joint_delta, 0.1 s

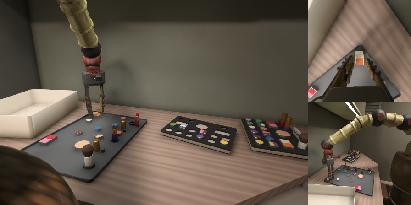R joints -27 67 10 48 0 54 -29, 745 366 45, 0 0 -100, 83 -55 0, 43. Torso joints 365. Base. Camera 80 -189 350, 89 34 -31, 37 -93 2

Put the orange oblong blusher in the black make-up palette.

R499509501495498494499500 B500500500
